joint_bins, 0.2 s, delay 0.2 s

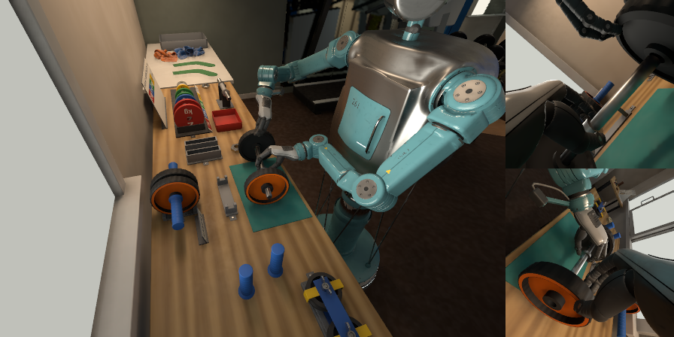R joints 31 56 -30 124 70 -66 -42, 429 -212 963, 34 -7 -94, 16 99 -2, 23, tips 16 26 124, 21 64 126, 4 64 125. L joints 42 6 -91 96 -41 -84 83, 454 -65 890, 65 1 -76, -75 17 -64, 25, tips 15 -25 124, 21 -62 125, 4 -67 124. Torso joints 343. Base. Camera 692 589 1479, -22 -73 -65, -96 29 0

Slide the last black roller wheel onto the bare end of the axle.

133 119 122 128 120 123 134 20 128 128 128 128 128 128 128 128 128 128 128 128 128 128 128 128 25 128 128 128 128 128 128 128 128 128 128 128 128 128
